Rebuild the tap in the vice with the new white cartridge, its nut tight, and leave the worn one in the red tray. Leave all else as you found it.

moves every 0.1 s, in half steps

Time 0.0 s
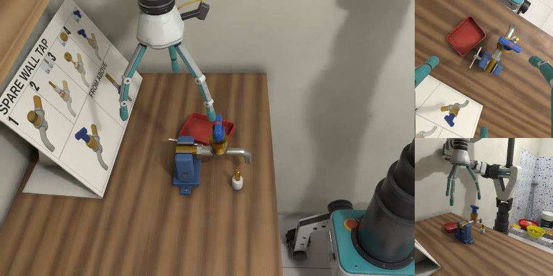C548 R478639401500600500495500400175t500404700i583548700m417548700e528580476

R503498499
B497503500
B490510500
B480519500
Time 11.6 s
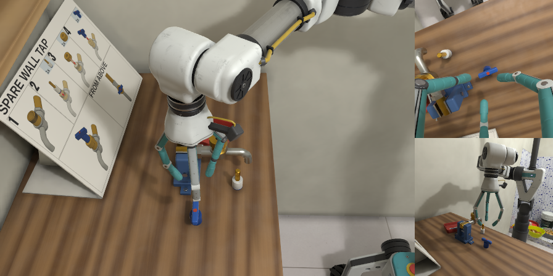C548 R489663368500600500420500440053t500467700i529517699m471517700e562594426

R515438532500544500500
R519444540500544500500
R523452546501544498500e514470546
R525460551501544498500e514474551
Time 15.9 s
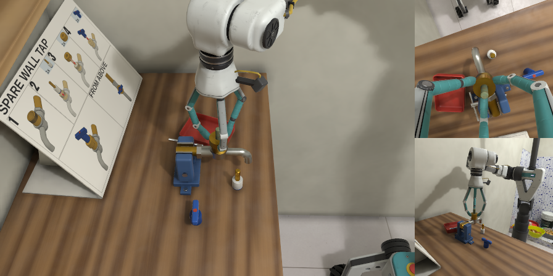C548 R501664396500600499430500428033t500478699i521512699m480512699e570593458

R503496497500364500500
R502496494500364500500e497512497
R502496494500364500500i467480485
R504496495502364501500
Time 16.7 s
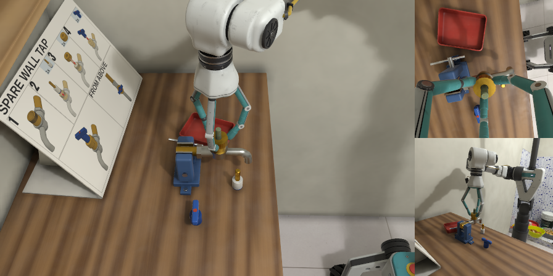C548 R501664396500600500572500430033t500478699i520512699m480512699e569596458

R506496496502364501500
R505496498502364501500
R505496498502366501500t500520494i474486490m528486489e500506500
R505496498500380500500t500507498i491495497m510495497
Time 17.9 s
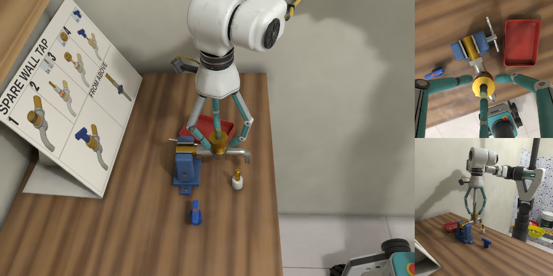C548 R501664396500600500581500559046t500470699i526515699m474515700e569598458

R501496498500540500500
R501496498500572500500e499494497
R503498497502604501500
R503498497502624501500
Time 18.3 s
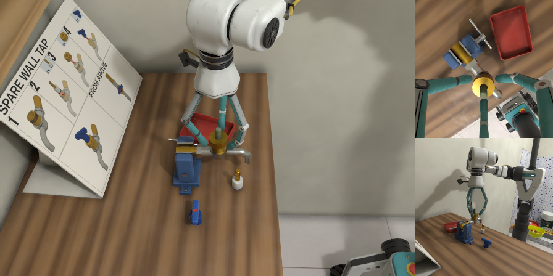C548 R501664396500600500597500525048t500469699i526515699m474515700e569597458

R503498497500632500500e499494497
R503498499500634500500
R503496499500636500500
R503498499500636500500e499494497
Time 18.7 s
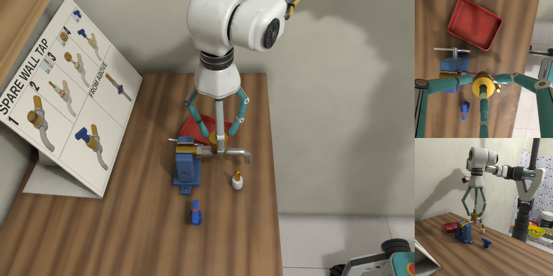C548 R501664396500600500584500446048t500469699i526515699m474515700e569596458

R501498498500636500500
R501498498500636500500e501490498
R503498497500636500500
R503496497500636500500
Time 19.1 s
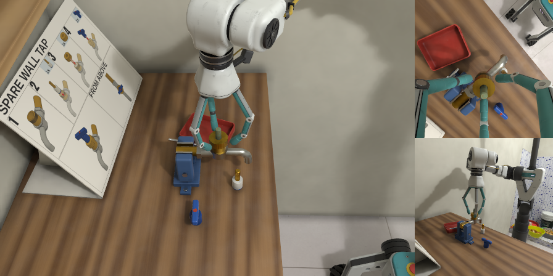C548 R501664396500600500526500403048t500469699i526515699m474515700e570594458

R503498497500634500500e499494497
R503498499500634500500
R503498499500636500500e501486498
R503496499500636500500
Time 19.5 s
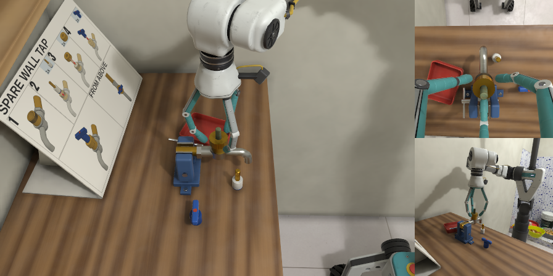C548 R501664396500600500437500422048t500469699i526515699m474515700e570593458

R501496498500636500500
R501498496500636500500e501494498
R501498496500636500500
R503496497500636500500e503486499
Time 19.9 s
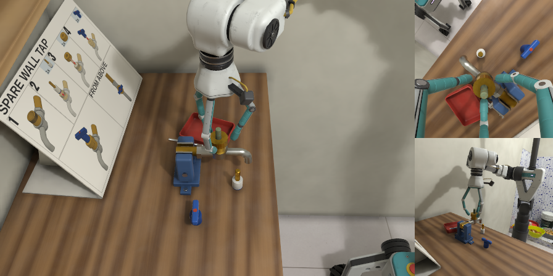C548 R501664396500600500400500495048t500469699i526515699m474515700e570591458

R503496499500634500500
R503496499500634500500
R503498499500636500500e503488499
R503498497500636500500t500504500i496498500m505497499
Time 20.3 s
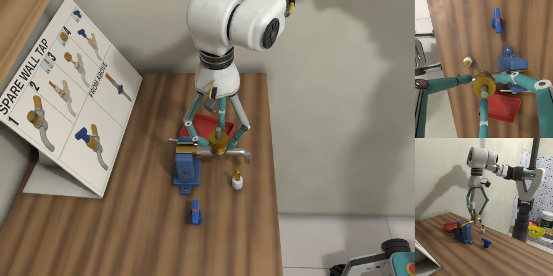C548 R501664396500600500429501570048t500469699i526515699m474515700e570589458

R503496497502636501500m505497499
R503498497502624501500t500504500i496498500m504497500e501490496
R501498498500606500500t500504500i496498500m503498500
R501498498499574502500t500504500i500501500m503498500
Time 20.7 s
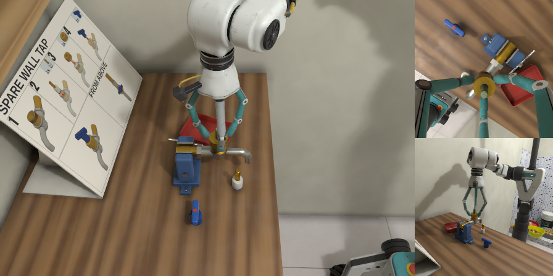C548 R501664396500600500491500600039t500474699i523513699m479512699e571586457

R503498499500540500500t500504500i501501500m500500501
Rt500504499i493497498m505496498
R501498498500504500500t500511497i484490495m515490495
Rt500514496i480489494m519488493
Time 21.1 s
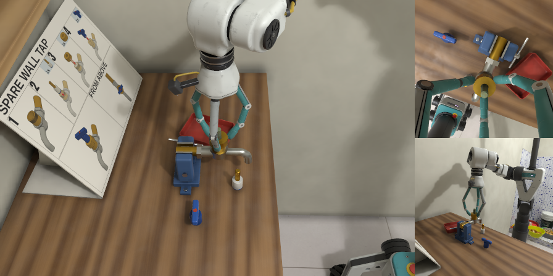C548 R501664396500600500516500599035t500476699i522513699m480512699e571586457

hold
R503496499502486501500t500514495i481490494m519488493
R503496499502460501500e500502500
R503496499500426500500i482489494
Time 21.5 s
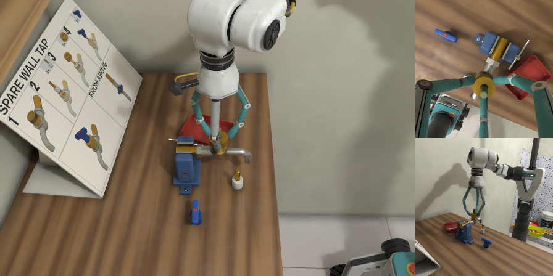C548 R501664396500600500507500600034t500477698i520513699m480510699e571586457

R503496499500396500500t500515496i483487494
R503496499500376500500m520491493e496516500
R503496497500368500500i483486494
R503496497500364500500m520491493
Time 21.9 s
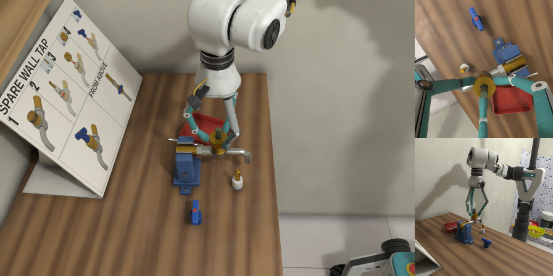C548 R501664396500600500441500581034t500477698i520513699m480510699e570588458

R501496496500364500500e497518501
R501496496500364500500i482485493m521489492
R501496496500364500500e498510499
R503496497500364500500t500516495i480484492m523488491
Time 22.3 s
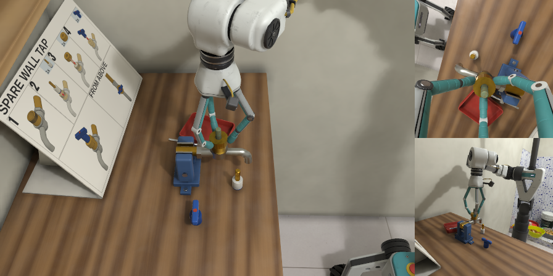C548 R501664396500600500402500521034t500477698i520513699m480511699e570591458

R503496497500364500500t500518494i478482491m526487490
R504496495500364500500e496514499
R504496495500364500500
R504496495500364500500t500518495i478481491m527487490
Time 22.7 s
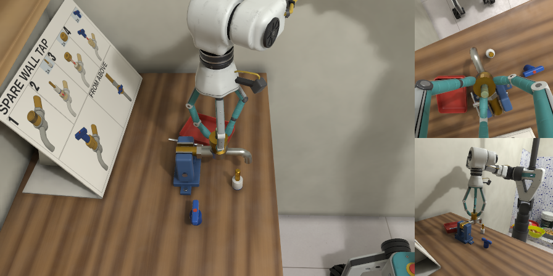C548 R501664397500600499426499433033t500477698i520513699m480511699e570593459

R504496495500364500500e497510497
R506496496503364499500
R506496496502364501500
R506496496502364501500e495512496
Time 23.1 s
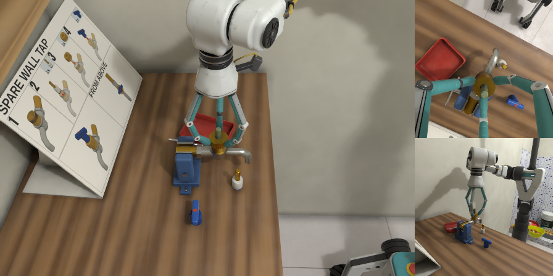C548 R501664396500600500490500401033t500477698i520513699m480511699e570594458

R505496498500364500500
R505496498501364498500e499506497
R505496498500364500500
R507496498502364501500
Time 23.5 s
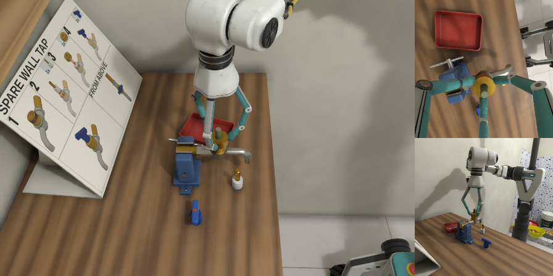C548 R501664396500600500567499426033t500476698i521512699m480510699e569596458

R506496500502364501500e498508499
R504496500502364501500
R504496500500364500500
R504496501500374500500t500510497i489491496m513494496e498508499
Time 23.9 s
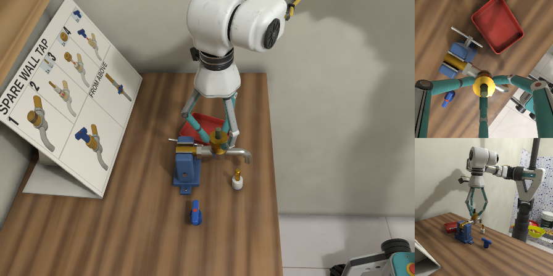C548 R501664396500600500599500511033t500476699i521512699m481510699e569597458

R502496501500394500500t500499500i499500500m499500500
R502496501502424501500i500501500
Rt500499500i501501500m499501500
R503498499500484500500t500499500i502500500m500501500
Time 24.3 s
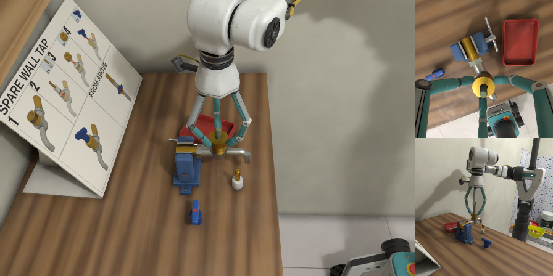C548 R501663396500600500581500559038t500474699i522514699m478510699e569598458

Rt500498500i503501500m499502500
Rt500497500i503501500m498502500
hold
R501498496500516500500i502501500m497502500
